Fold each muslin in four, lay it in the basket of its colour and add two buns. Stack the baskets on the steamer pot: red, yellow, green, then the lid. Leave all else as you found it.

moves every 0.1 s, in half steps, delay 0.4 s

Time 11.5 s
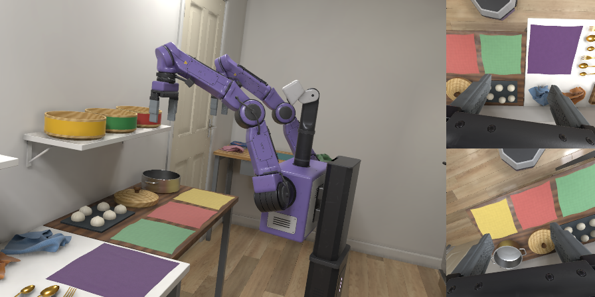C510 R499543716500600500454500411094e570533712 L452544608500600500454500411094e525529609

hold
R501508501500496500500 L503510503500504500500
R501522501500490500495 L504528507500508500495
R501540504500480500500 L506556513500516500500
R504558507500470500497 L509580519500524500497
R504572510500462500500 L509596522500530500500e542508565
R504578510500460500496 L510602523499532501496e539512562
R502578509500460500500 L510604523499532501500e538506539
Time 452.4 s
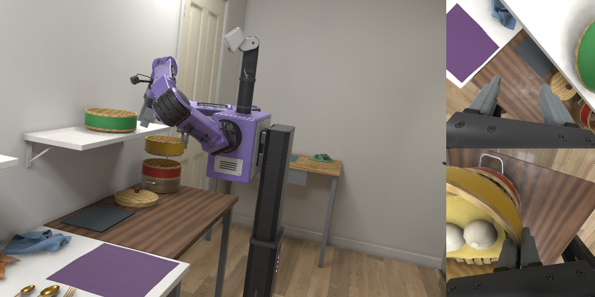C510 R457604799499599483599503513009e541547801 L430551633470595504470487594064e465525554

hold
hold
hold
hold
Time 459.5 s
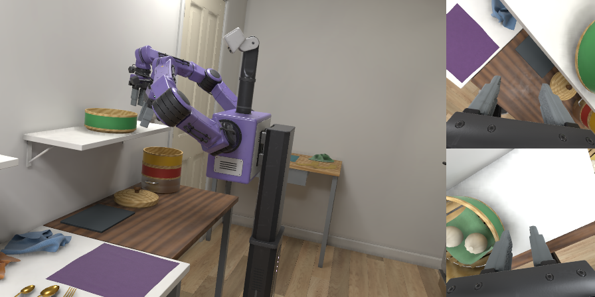C510 R406543713489599507555500583031e483508751 L430551633470595504470487594064e465525554

R500500503
R499500501500500500500
hold
hold
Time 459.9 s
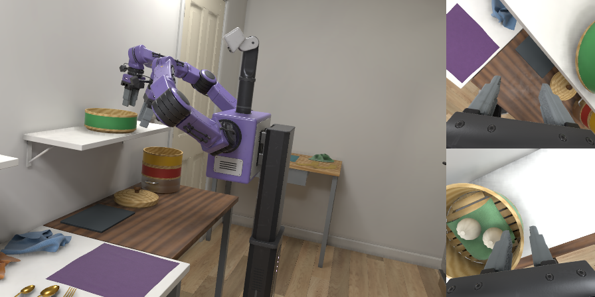C510 R401543704485599508549500587031e478510742 L430551633470595504470487594064e465525554

R500510500
R500522500500500500495
R497540500
R494552500
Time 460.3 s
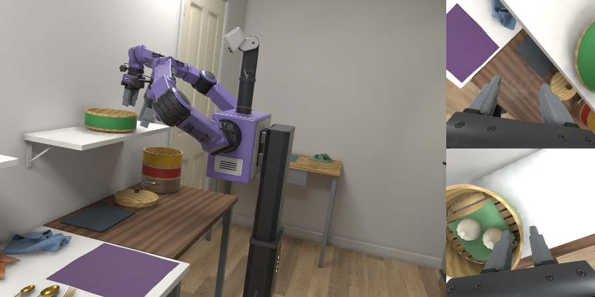C510 R400543705485599508549500587031e478510742 L430551633470595504470487594064e465525554

R496560498
R497560500500500500497
R500552500
R501540501
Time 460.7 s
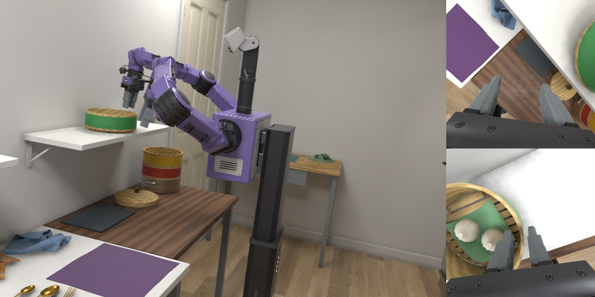C510 R400548704485599508549500587026e478511744 L430551633470595504470487594064e465525554

R501522501
hold
hold
hold
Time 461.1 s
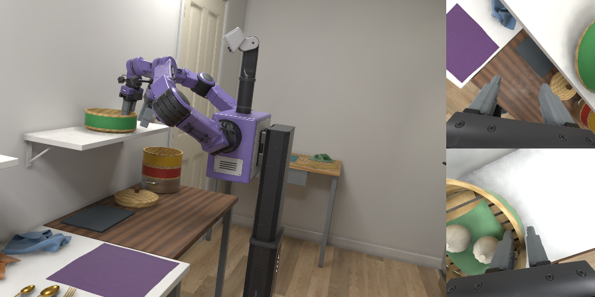C510 R399557704485599508549500587023e477513746 L430551633470595504470487594064e465525554

R501500499500500500477
hold
hold
hold
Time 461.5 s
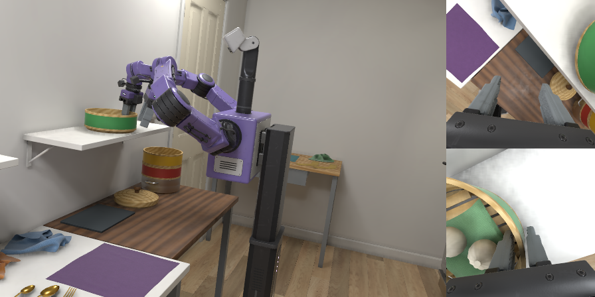C510 R400560704485599508549500587023e477514747 L430551633470595504470487594064e465525554

hold
hold
hold
R500492500
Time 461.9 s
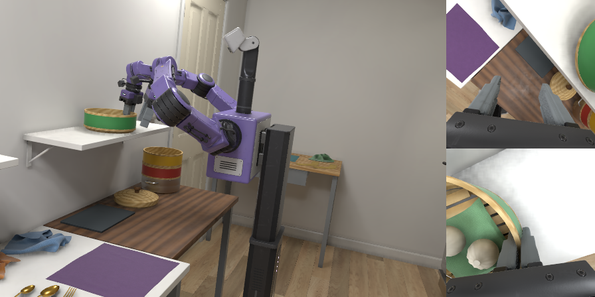C510 R400560704485599508549500587009e477514747 L430551633470595504470487594064e465525554

R503484500499500501500
R505470503497500503500e507496510
R511462509496500504500
R521462524496504504500
R530468543497506503500
R539478559496508501500
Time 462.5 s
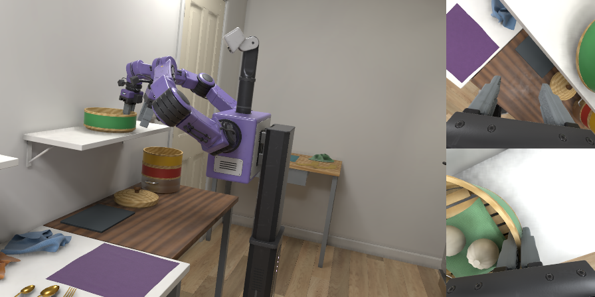C510 R400559704485599509549500587009e477514747 L430551633470595504470487594064e465525554

R544488570497510500500
R547492576497510500500
R547494579500512500500
R547494579500510500500e550502565
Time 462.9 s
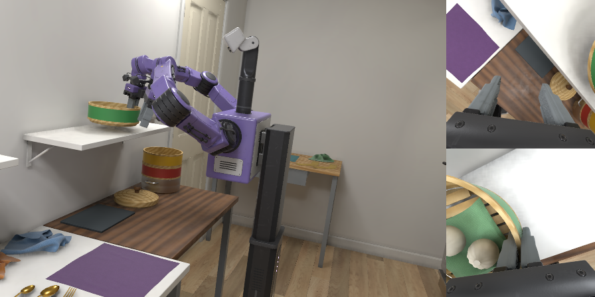C510 R404553709484598507551502586009e480511751 L430551633470595504470487594064e465525554

R547494576500512500500e550506562
R547494576497510500500
R547492579499510501500
R547494579499510501500
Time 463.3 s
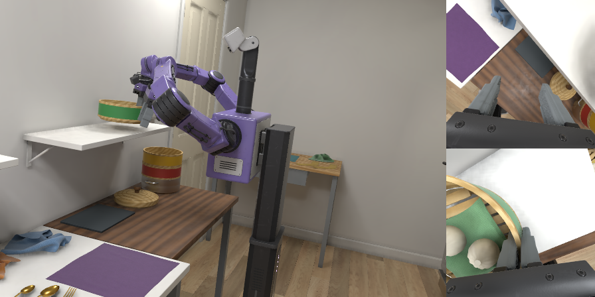C510 R411552722484598508556502583009e488509763 L430551633470595504470487594064e465525554

R547494579500512500500
R547494579499512499500
R545496577499512499500
R544498579500512500500e553522544
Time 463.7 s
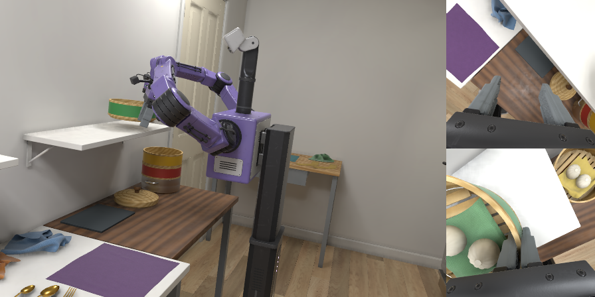C510 R419551736484598508561503579009e497510773 L430551633470595504470487594064e465525554

R542498580500512500500
R542498580499514501500
R541498582499514501500
R541500582499514501500
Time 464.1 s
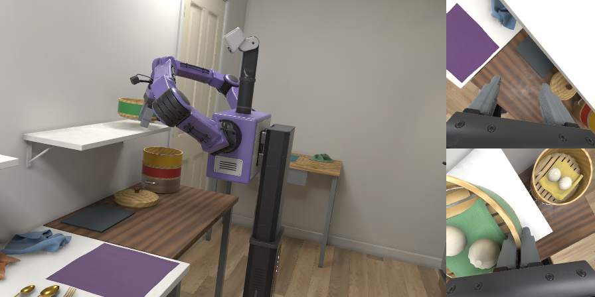C510 R427550750486599509566503575009e507512781 L430551633470595504470487594064e465525554

R542500580500512500500
R542500580500512500500
R542500580500514500500
R541500582500514500500e543536524
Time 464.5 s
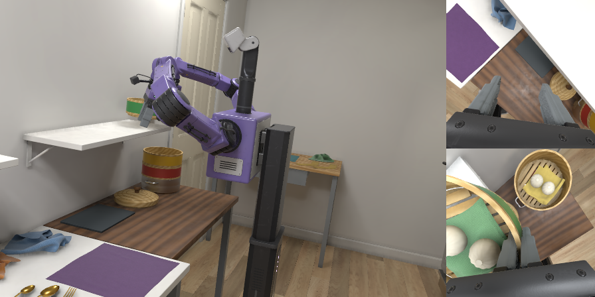C510 R435551764486598510572503569009e517516788 L430551633470595504470487594064e465525554

R540500580500514500500
R540500580499514501500
R540500580499514501500
R542500580500514503500
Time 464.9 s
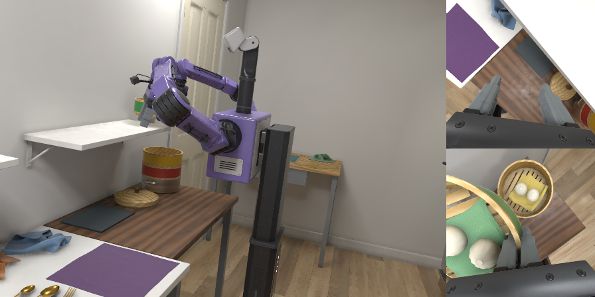C510 R442551779487599512578502563009e525521793 L430551633470595504470487594064e465525554

R542502580501512501500
R541506579501514501500
R537516574500514500500
R528536555500516500500
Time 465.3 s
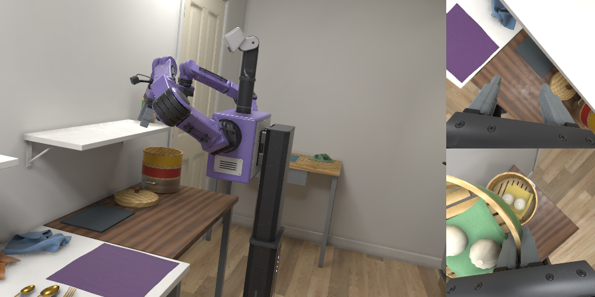C510 R449551793488599512583503556009e532527796 L430551633470595504470487594064e465525554

R518558535500514500500
R506574513499514501500
R499580499499512501500
R496582493499510501500
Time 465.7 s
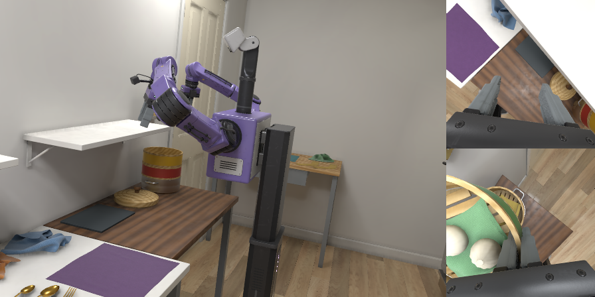C510 R456553807489598514587503549009e538532798 L430551633470595504470487594064e465525554

R493580490500510503500
R492576491
R492570494500506503500
R492566494
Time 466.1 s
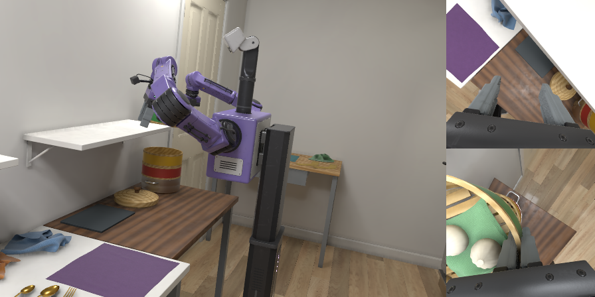C510 R457566810491599514591502542009e541539800 L430551633470595504470487594064e465525554

R490564495499504501500
R490564495
R490562495
R490552495501502501500
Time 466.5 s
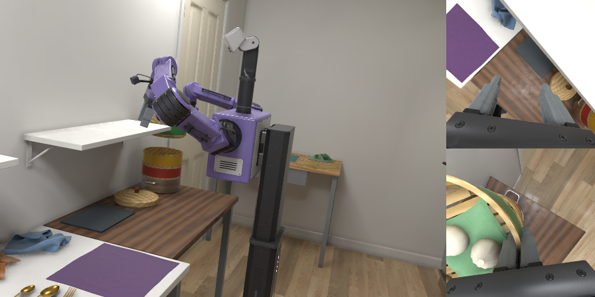C510 R456580808491598515593502537009e542544800 L430551633470595504470487594064e465525554

R495540497
R496522498
R499510499499500501500
hold
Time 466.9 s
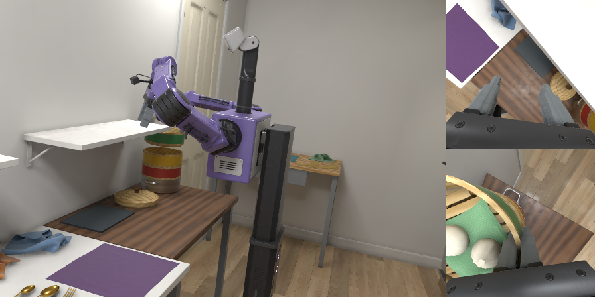C510 R454592808492599515593502536009e542545801 L430551633470595504470487594064e465525554

hold
hold
R501496499500500503500
R501498499
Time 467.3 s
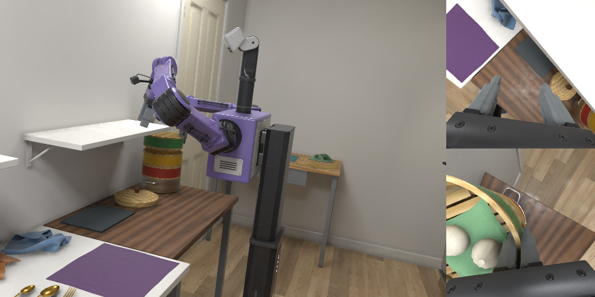C510 R453596808492598515594502535009e541546801 L430551633470595504470487594064e465525554

R501502499
R503510497500500500500
R504516496
R504518496500500497500
R503516497
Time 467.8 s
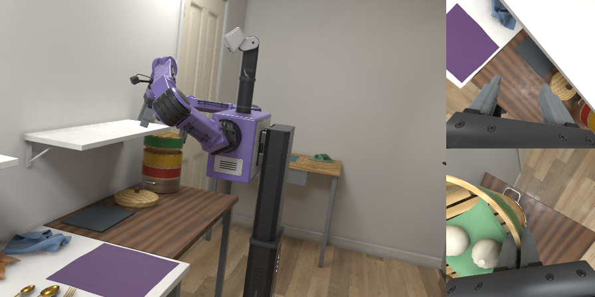C510 R453596807492598515594503535009e542546801 L430551633470595504470487594064e465525554

R501514499
R501512499
R501510499
R501508499
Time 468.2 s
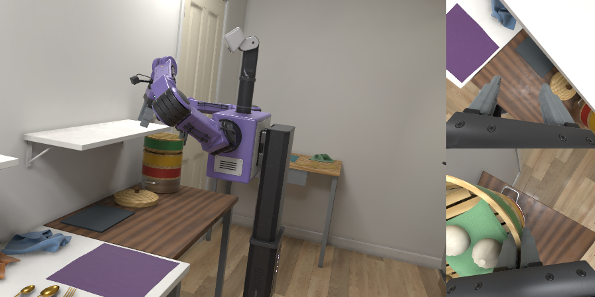C510 R454599807493599516594501535009e542546801 L430551633470595504470487594064e465525554

hold
hold
hold
hold
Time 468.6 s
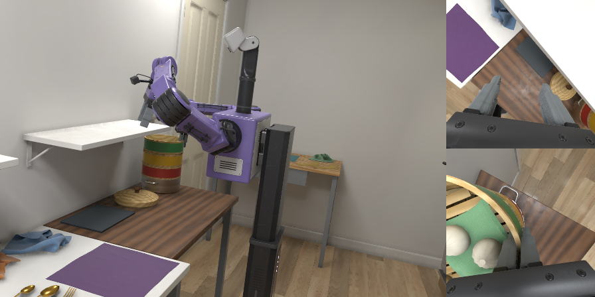C510 R454601807494599516594500535009e542547801 L430551633470595504470487594064e465525554

R500502500500500500513
hold
hold
hold
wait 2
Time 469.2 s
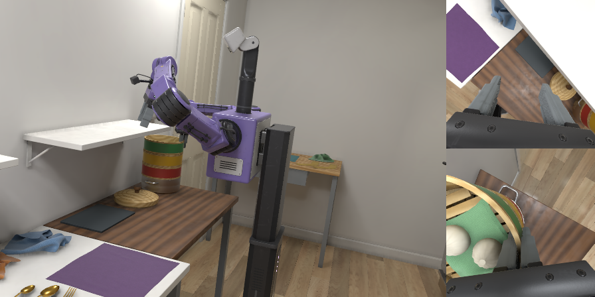C510 R454602807494599516594500535014e542547801 L430551633470595504470487594064e465525554

hold
R500486500
R500472500
R500452500
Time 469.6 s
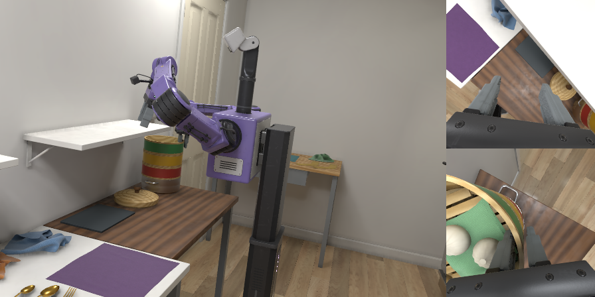C510 R454602807494599516594500535022e542547801 L430551633470595504470487594064e465525554

R501442499
R501432499
R500430500
R500440500
R500454500
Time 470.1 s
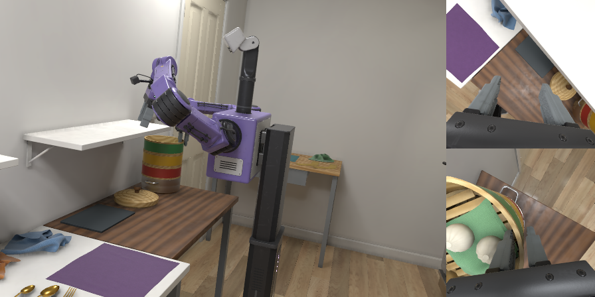C510 R454598807494599516594501535022e542546801 L430551633470595504470487594064e465525554

R500474500
hold
hold
hold
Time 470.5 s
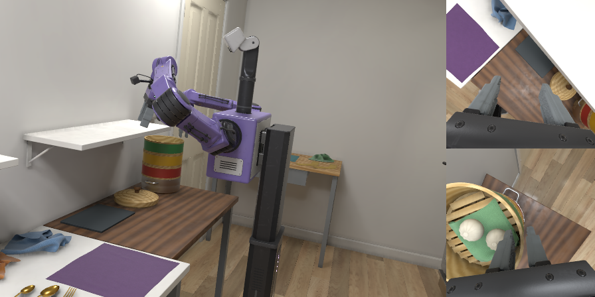C510 R454587807493599516594501535022e541543800 L430551633470595504470487594064e465525554

B499500500
B491500500
B476500500
B460500500
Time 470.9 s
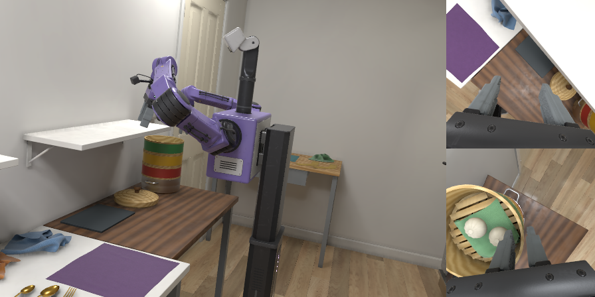C510 R454583807494599516594500535022e541542800 L430551633470595504470487594064e465525554

B450500500
B448500500
B454500500
B468500500
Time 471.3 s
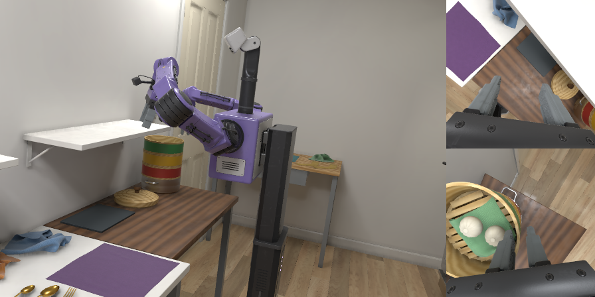C510 R458584806495599515594500535022e544542799 L434552632471596503469487594064e469525553

B485500500
hold
hold
hold
